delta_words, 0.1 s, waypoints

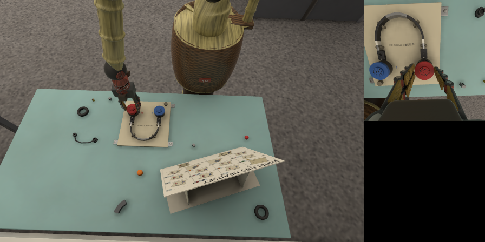R -241 823 509, 0 100 1, -100 0 2, 56. Base. Camera 887, 2 88 47, 100 -2 0

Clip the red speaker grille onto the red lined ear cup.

R down 4 tipaway 0 close 9 B500500500
